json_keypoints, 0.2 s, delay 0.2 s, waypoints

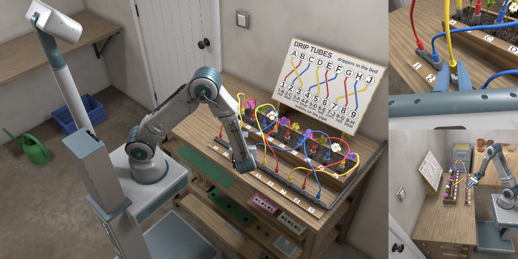R 419 -199 105, 62 62 -48, 71 -71 0, 13. Base. Camera -359 -851 1149, 46 57 -68, 72 -69 -9
{"arm": {"points": [344.0, -273.9, 161.6, 407.2, -187.8, 104.5, 430.3, -211.0, 104.5]}, "base": [0.0, 0.0, 0.000]}

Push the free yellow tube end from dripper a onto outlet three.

{"arm": {"points": [349.3, -271.7, 152.4, 417.0, -190.0, 95.4, 431.3, -204.4, 95.4]}}
